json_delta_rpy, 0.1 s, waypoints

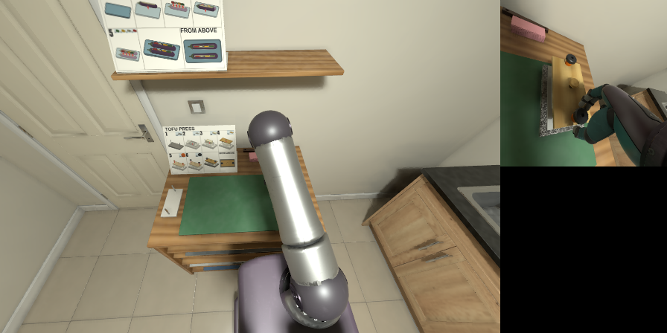R 482 -66 121, 0 0 -100, 83 -56 0, 40, tips 15 19 124, 24 74 126, 6 74 126, -10 40 66, -22 39 60. Base. Camera 19 150 934, 63 -3 -77, -5 -100 0

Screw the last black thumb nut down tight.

{"arm": {"position": {"x": -0.1, "y": -1.0, "z": 0.0}, "rotation": {"roll": 0.2, "pitch": 0.1, "yaw": -0.6}, "grip": 0.36, "thumb": {"thumb_x": 0.0, "thumb_y": 5.6, "thumb_z": 0.0}, "index": {"index_x": 0.0, "index_y": -3.6, "index_z": 0.0}, "middle": {"middle_x": 0.0, "middle_y": -3.0, "middle_z": 0.0}, "ring": {"ring_x": -0.1, "ring_y": 0.9, "ring_z": -0.8}, "little": {"little_x": 0.1, "little_y": 0.1, "little_z": 0.0}}, "base": {"forward": -0.3, "left": 0.1, "turn_left": 0.0}}
